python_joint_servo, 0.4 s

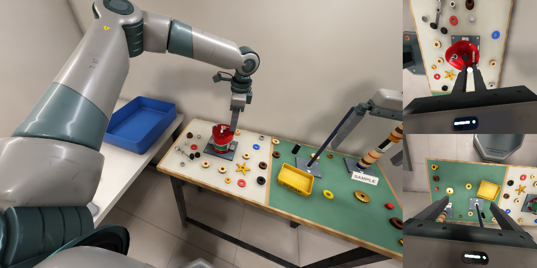R joints 101 44 -82 103 -79 103 -119, 585 -248 993, 0 0 -100, 0 100 0, 128. L joints 115 26 -119 95 112 -72 163, 633 136 908, 0 0 -100, 97 23 0, 18. Torso joints 588. Base. Camera 131 36 1319, 66 33 -68, 44 -90 0
right.servo_j([1.767, 0.774, -1.438, 1.798, -1.370, 1.797, -2.085])
right.gripper.move(0.128)
left.servo_j([2.015, 0.450, -2.075, 1.652, 1.954, -1.262, 2.840])
left.gripper.move(0.018)
torso.move(0.588)
base.move(0.000, 0.000, 0.000)

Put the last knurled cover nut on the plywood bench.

right.servo_j([1.767, 0.774, -1.438, 1.796, -1.371, 1.797, -2.087])
left.servo_j([1.985, 0.384, -2.039, 1.563, 1.966, -1.291, 2.744])
left.gripper.move(0.000)
